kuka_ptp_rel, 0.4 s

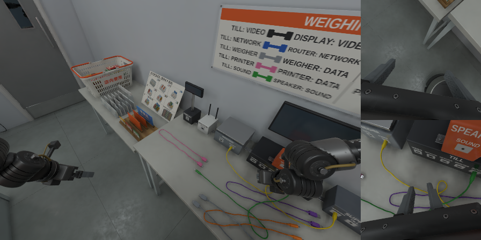R joints 94 52 -129 141 -65 -54 2, 406 -352 107, 48 -9 -87, -18 -98 0, 28. L joints 73 81 -88 132 -59 -26 -58, 414 424 137, 41 -8 -91, -17 -98 0, 110. Torso joints 781. Base. Head 0 42. Camera 134 1 683, 74 0 -67, 0 -100 0

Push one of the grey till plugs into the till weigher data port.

R: PTP_REL {A1 -5.72, A2 -0.86, A3 7.12, A4 -2.52, A5 8.52, A6 2.09, A7 -22.47}
L: PTP_REL {A1 -0.02, A2 0.05, A3 0.00, A4 -0.07, A5 0.08, A6 0.07, A7 -0.12}
